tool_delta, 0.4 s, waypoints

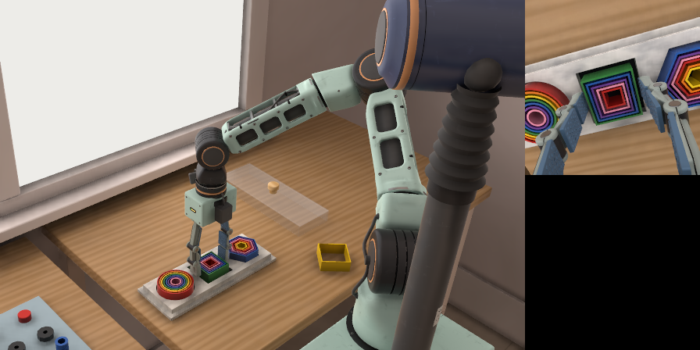R -57 922 1135, 1 100 0, 71 0 70, 66. Base. Camera 970, 3 52 85, 100 -7 0

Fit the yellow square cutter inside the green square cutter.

R499502483500500501516
